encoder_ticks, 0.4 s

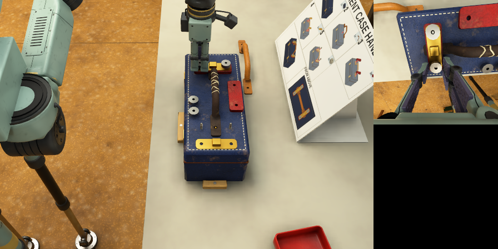R joints -87 110 72 105 65 101 -14, 609 220 964, 0 0 -100, -17 -99 0, 30. Torso joints 576. Base. Camera 521 -524 1639, 4 62 -78, 100 -8 -1
1053,3300,2867,3248,2790,3195,1892,30,576,0,0,2048

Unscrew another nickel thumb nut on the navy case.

1065,3271,2851,3248,2812,3221,2316,18,578,0,0,2048
